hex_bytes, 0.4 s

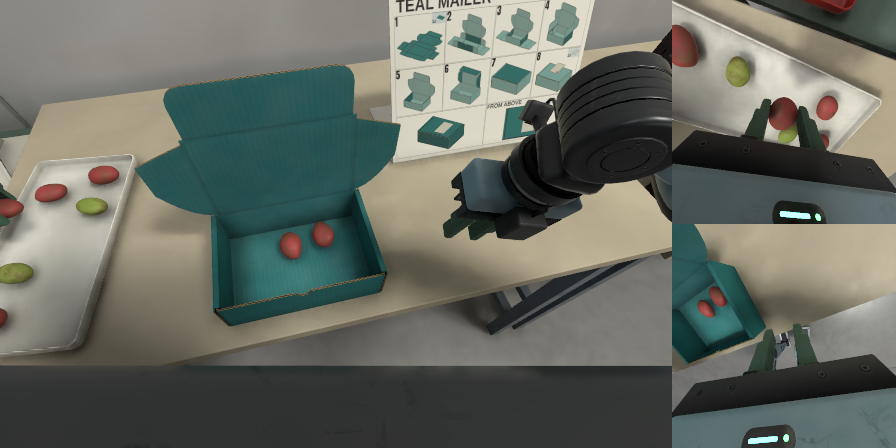R 170 360 224, -18 97 15, 98 18 1, 26. L -553 429 307, -1 100 0, -28 0 96, 36. Base. Camera 1299, 0 84 54, 100 0 0

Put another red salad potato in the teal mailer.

800800800800800800C2D6A06A37827C7838B6BC4F800800800
